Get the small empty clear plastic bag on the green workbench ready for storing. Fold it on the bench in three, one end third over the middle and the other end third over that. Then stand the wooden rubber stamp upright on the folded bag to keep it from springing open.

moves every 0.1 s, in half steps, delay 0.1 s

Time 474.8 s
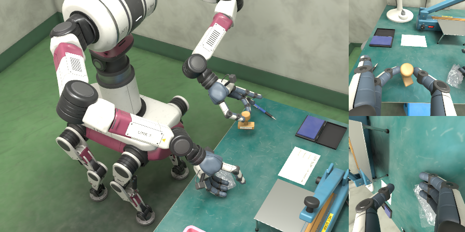C544 R513806486563577486425564517055t500463645i523535647m500535647r477535647e409719501 L529789546564561454441501419024t500521645i523415643m500480646r477419644e527730640

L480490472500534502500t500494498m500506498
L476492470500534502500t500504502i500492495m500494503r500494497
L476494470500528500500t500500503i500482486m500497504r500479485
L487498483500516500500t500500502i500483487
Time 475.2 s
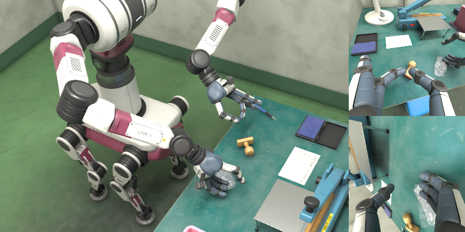C544 R513806486563577486425564517055t500463645i523535647m500535647r477535647e409719501 L524787540551561439423500436005t500513643i523414642m500491643r477417643e529727643

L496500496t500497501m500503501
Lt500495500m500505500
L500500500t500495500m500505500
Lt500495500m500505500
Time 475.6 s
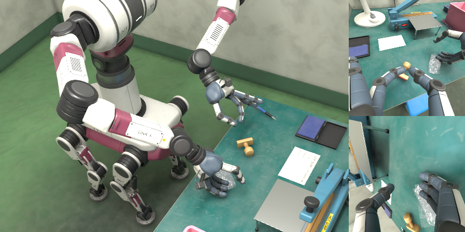C544 R513806486563577486425564517055t500463645i523535647m500535647r477535647e410719501 L522787537546561436419501442005t500513645i523398630m500490647r477398630e529726643

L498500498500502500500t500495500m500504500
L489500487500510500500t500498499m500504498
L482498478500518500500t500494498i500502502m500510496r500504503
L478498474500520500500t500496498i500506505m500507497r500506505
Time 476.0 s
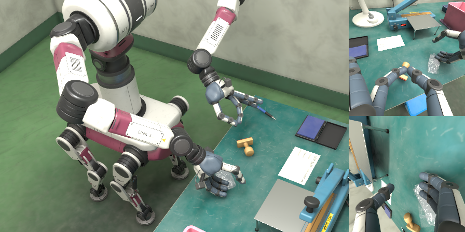C544 R513806486563577486425564517055t500463645i523535647m500535647r477535647e409719501 L521787536544561435417501444000t500509645i523397629m500494647r477398629e529726642

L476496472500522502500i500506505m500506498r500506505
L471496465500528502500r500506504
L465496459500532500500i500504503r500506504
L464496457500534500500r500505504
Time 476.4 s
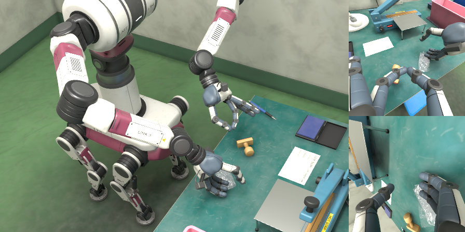C544 R513806486563577486425564517055t500463645i523535647m500535647r477535647e410719501 L516786530532562428409500459000t500508645i523403634m500494647r477404635e528725641

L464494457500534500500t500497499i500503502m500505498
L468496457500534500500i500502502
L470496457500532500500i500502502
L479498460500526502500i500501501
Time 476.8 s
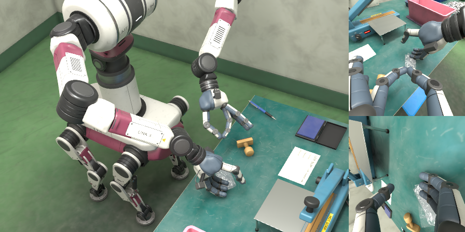C544 R513806486563577486425564517055t500463645i523535647m500535647r477535647e410719501 L508785520514562423401500483000t500508645i523406636m500494647r477409638e525721636

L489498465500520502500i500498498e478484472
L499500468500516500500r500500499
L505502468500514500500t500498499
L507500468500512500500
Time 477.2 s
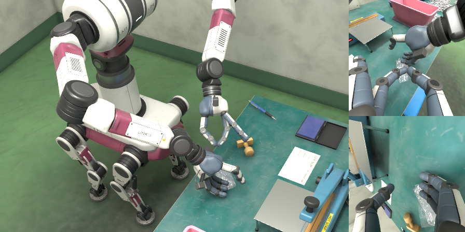C544 R513806486563577486425564517055t500463645i523535647m500535647r477535647e410719501 L505785512500562421400500499000t500508645i523408638m500494647r477410639e520717629

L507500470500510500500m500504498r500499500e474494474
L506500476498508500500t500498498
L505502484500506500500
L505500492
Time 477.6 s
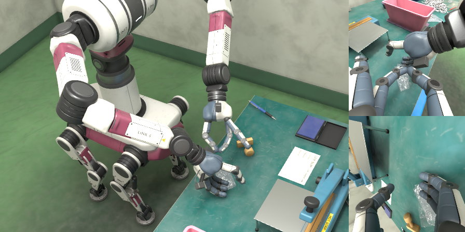C544 R513806486563577486425564517055t500463645i523535647m500535647r477535647e410719501 L506785506494561421400500507000t500509645i523409639m500494647r477408638e515716624

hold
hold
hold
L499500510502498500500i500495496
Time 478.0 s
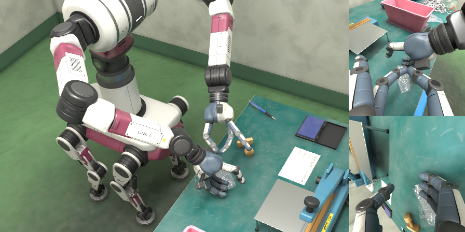C544 R513806486563577486425564517055t500463645i523535647m500535647r477535647e409719500 L506785505493562422400500508000t500509644i523409639m500495646r477409638e515719624

L498498522504496500500t500502500i500494495m500498499r500497497
L501496538508494499500t500508500m500491500r500492494
L504498550512492499500t500505500i500487490m500493500r500489491e495434510
L516502554516488499500t500512501m500486501
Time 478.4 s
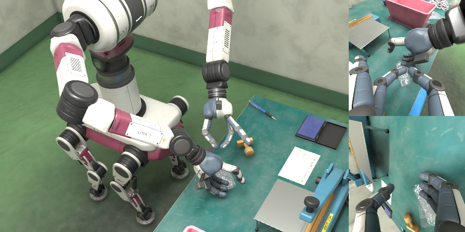C544 R513806486563577486425564517055t500463645i523535647m500535647r477535647e409719500 L507785511496565424400500505005t500513644i523408638m500490646r477404634e515712625

L526508550518486502500t500517501m500482501
L538514545520486502500t500521500i500496496m500479500
L549516542522486502500
L553514541522486502500
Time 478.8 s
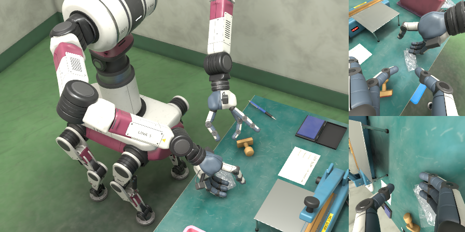C544 R513806486563577486425564517055t500463645i523535647m500535647r477535647e410719501 L513787522503574433400500495042t500530645i523399630m500471647r477398629e516704629

L553514539522486502500t500503500i500498498m500497500
L551516536520488502500t500501500
L549516532520488502500i500497498
L538522523518490502500
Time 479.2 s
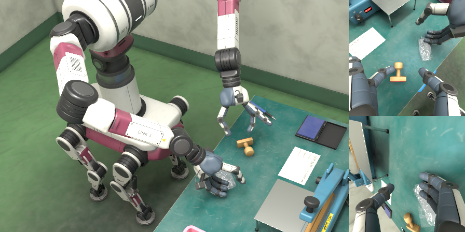C544 R513806486563577486425564517055t500463645i523535647m500535647r477535647e410719501 L525790530508583445401499485052t500536645i523401632m500466647r477398629e520706633

L525528510516494501500i500497497
L514532495514496501500
L505532488512498503500
L501526488508500501500
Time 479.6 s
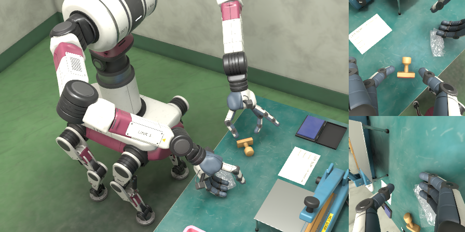C544 R513806486563577486425564517055t500463645i523535647m500535647r477535647e410719501 L529796531508589456402500481052t500536645i523398629m500466647r477398629e520712631

L501516492504500500500
L500508496
hold
hold
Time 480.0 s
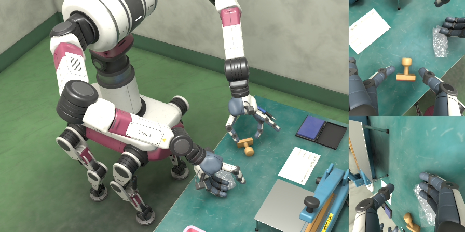C544 R513806486563577486425564517055t500463645i523535647m500535647r477535647e410719501 L530799530508591458402500481052t500536645i523397629m500466647r477398629e518717628

hold
L500504496502500500500t500498500m500504500
L501512492504498500500t500491498i500504503m500514497r500502502
L501522488506498501500t500497499i500500501m500505499r500500501
L503528486506496501500t500489498i500504503m500515497r500503503
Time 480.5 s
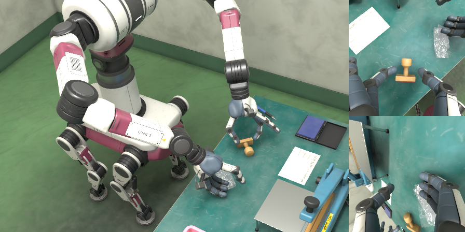C544 R513806486563577486425564517055t500463645i523535647m500535647r477535647e410719501 L530801529508591460402500480041t500532644i523399631m500473645r477398630e517718626

L503532486t500502501i500498498m500495501r500499500
L503530488502498500500r500499499
L501526490i500497498m500491502
L503522490
